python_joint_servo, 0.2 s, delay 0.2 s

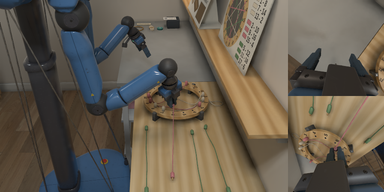R joints -1 1 121 18 -112 70, 448 -146 880, 16 28 -95, -86 -44 -27, 13. L joints 34 -10 134 4 -97 -11, 388 403 903, 42 20 -89, 37 -93 -3, 94. Torso joints 651. Base. Camera 215 -1175 1578, 9 84 -53, 99 -12 -2
right.servo_j([-0.018, 0.021, 2.113, 0.308, -1.949, 1.230])
right.gripper.move(0.013)
left.servo_j([0.593, -0.170, 2.344, 0.073, -1.695, -0.197])
left.gripper.move(0.094)
torso.move(0.651)
base.move(0.000, 0.000, 0.000)

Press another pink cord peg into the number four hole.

right.servo_j([-0.369, 0.085, 2.027, -0.161, -1.792, 1.027])
right.gripper.move(0.000)
left.servo_j([0.592, -0.170, 2.344, 0.073, -1.696, -0.196])
